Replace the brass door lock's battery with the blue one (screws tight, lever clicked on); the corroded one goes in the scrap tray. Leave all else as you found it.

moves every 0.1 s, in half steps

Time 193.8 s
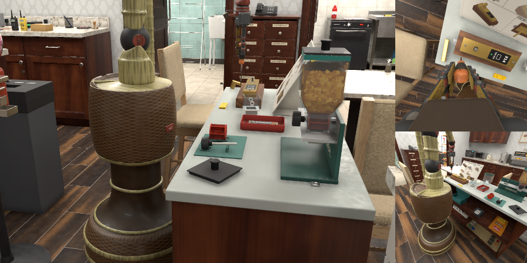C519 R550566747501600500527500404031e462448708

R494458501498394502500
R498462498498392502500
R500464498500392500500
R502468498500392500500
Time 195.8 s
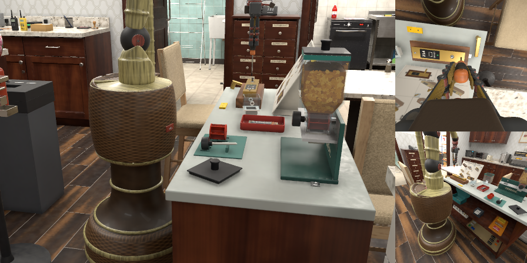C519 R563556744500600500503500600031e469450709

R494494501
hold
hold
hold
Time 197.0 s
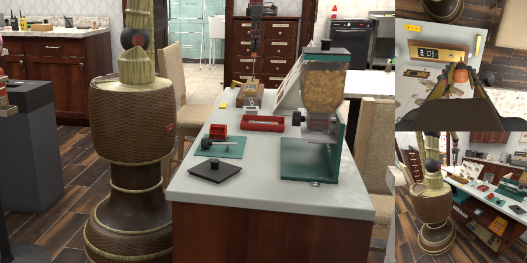C519 R565559745501600500503500600031e472451709

hold
R496498500
R494502501
R494506499
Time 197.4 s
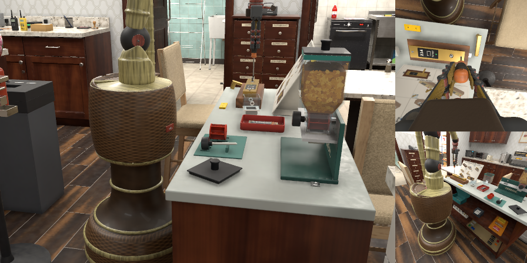C519 R565559745501600500503500600031e472451710

R494508499
R496508500500506502500
R496506500500536502500
R498506498502568502500
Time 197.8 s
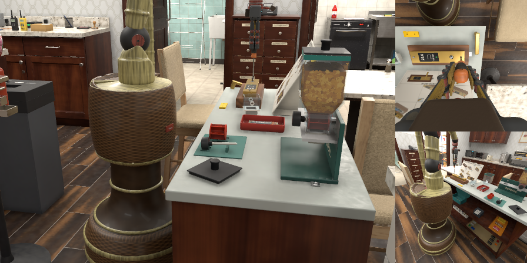C519 R565559745501600499522501598031e472451710

R498506498502582502500
R498504496502584502500
R498504496502586502500
R496504497502586500500
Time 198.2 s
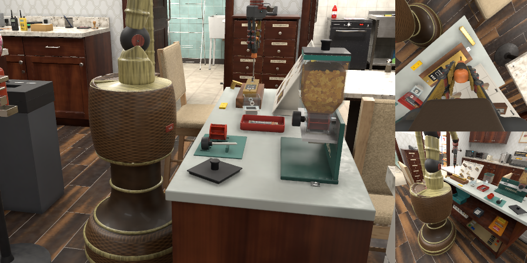C519 R565559744500600500576500565031e472451710

R496504500500586500500
R496504500500586500500
R496504500500584500500
R496504497502584500500
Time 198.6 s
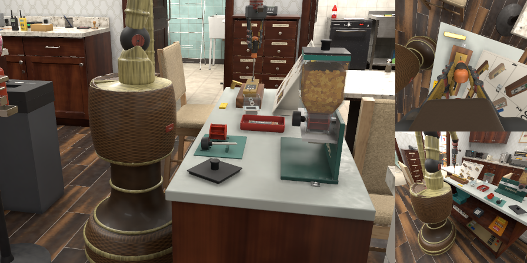C519 R565559745501600499600499507031e472451710

R496504497502586500500
R496504497502586500500
R497504494502586502500
R498504498500586502500
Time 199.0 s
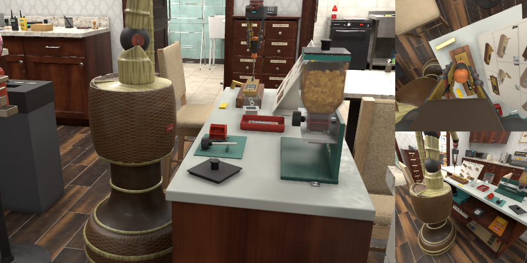C519 R565559744500600501584500446031e472451709

R494504499500586500500
R494504497500586500500
R496504497500586500500
R498504496500586502500
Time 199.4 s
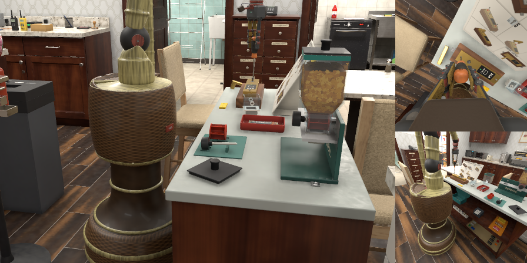C519 R565559744500600500534500406031e472451709

R494504497500584500500
R494504497500584500500
R494504501498586500500
R496504500498586502500
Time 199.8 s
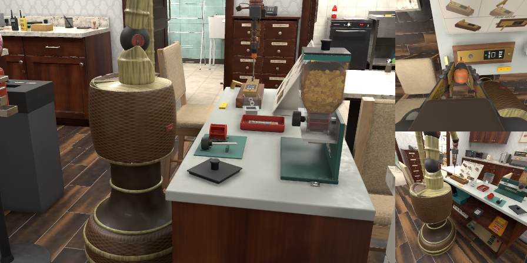C519 R565559744501600500471500404031e472451709

R496504497500586502500
R494504497500586500500
R492504497500586500500
R496504500498586502500
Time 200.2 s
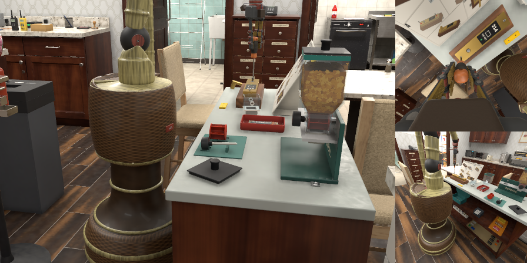C519 R564559744501600501419501441031e471451709

R496504500498586502500
R494504499500584502500
R492504499500584500500
R496504499500586502500
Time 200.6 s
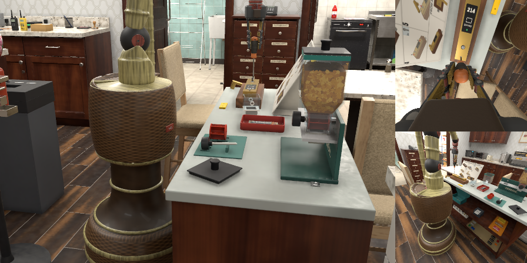C519 R564560744501600500400501501031e471451709

R494504499500586502500
R494504501500586502500
R494504501500586502500
R496504500500574502500
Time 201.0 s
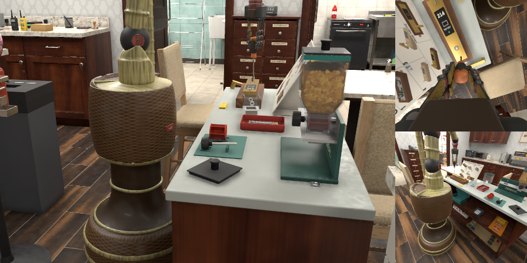C519 R564560745501600500420501560031e471451709

R496504500500542502500
R496504499500514502500
hold
hold
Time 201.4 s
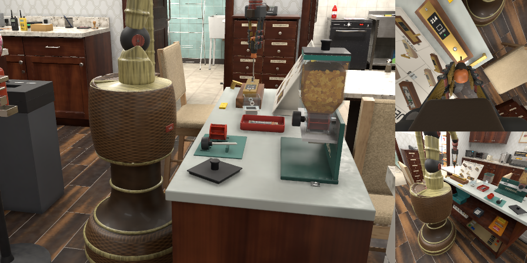C519 R564560745501600500428501569031e471451710

R494504499
R498494500500500500500
R494490499
R496486499500486502500
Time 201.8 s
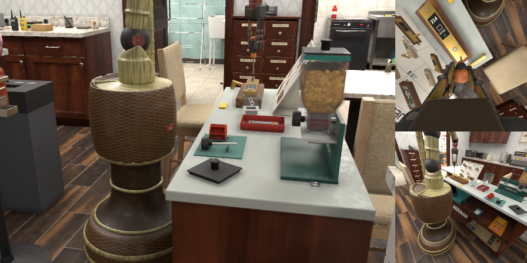C519 R564559745501600500427501568031e471451710

R496488499500444502500
R498494498500404502500
R496496497500388500500
R496496499500388500500
